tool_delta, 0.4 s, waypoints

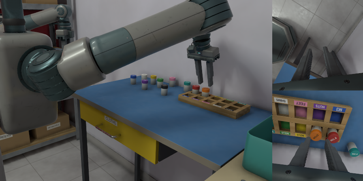R 314 285 1034, 23 95 20, -66 0 75, 39. L -386 248 1345, 0 100 0, 16 0 99, 30. Base. Camera 1155, 0 30 95, 100 -1 0

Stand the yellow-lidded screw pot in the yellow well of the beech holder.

R491593488500500501500 L500501501500500501500 B500500500
